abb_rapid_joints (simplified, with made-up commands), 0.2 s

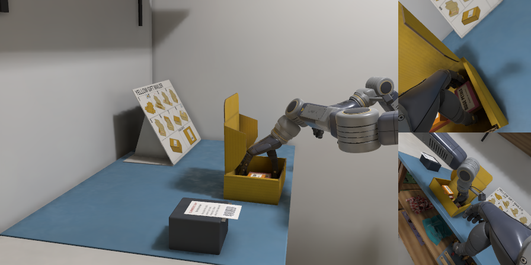R joints 81 45 -61 131 65 -81 -2, 416 -220 954, 28 14 -95, 84 44 31, 63, tips 15 8 124, 21 85 126, 4 86 125, -12 86 122, -27 88 110. L joints -8 81 -86 52 47 -70 65, 625 -100 845, 0 0 -100, -100 2 0, 81, tips 15 1 125, 21 -94 126, 4 -95 125, -13 -96 122, -27 -96 106. Torso joints 493. Base. Camera 489 1181 1253, 25 -95 -21, -97 -25 1
T_ROB_R: MoveAbsJ [81.2,44.8,-61.0,130.9,64.6,-80.9,-1.6], v10, fine, tool0;
T_ROB_R: g_MoveTo 62.8;
T_ROB_R: Set_thumb [14.8,7.8,124.3];
T_ROB_R: Set_index [20.9,85.4,125.6];
T_ROB_R: Set_middle [3.8,85.7,125.4];
T_ROB_R: Set_ring [-12.1,86.2,121.8];
T_ROB_R: Set_little [-27.4,88.3,109.5];
T_ROB_L: MoveAbsJ [-8.2,80.8,-86.0,51.7,46.8,-69.6,65.5], v10, fine, tool0;
T_ROB_L: g_MoveTo 80.6;
T_ROB_L: Set_thumb [14.7,1.2,124.5];
T_ROB_L: Set_index [21.4,-94.2,125.6];
T_ROB_L: Set_middle [4.5,-94.7,125.3];
T_ROB_L: Set_ring [-12.9,-95.5,121.9];
T_ROB_L: Set_little [-27.4,-96.3,106.4];
Set_torso [492.8];
Set_base [0.0,0.0,0.0];

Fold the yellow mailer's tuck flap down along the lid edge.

T_ROB_R: g_MoveTo 63.3;
T_ROB_R: Set_thumb [14.9,7.1,124.3];
T_ROB_R: Set_index [20.9,85.6,125.6];
T_ROB_R: Set_middle [3.9,85.9,125.5];
T_ROB_R: Set_ring [-12.0,86.4,121.8];
T_ROB_L: MoveAbsJ [-8.1,81.9,-85.1,52.3,47.3,-70.9,64.8], v30, fine, tool0;
T_ROB_L: g_MoveTo 80.8;
T_ROB_L: Set_thumb [14.8,1.5,124.5];
T_ROB_L: Set_index [21.3,-94.3,125.5];
T_ROB_L: Set_middle [4.5,-94.9,125.3];
T_ROB_L: Set_ring [-12.8,-95.7,121.9];
T_ROB_L: Set_little [-27.4,-96.3,106.6];
Set_base [0.1,0.0,0.0];
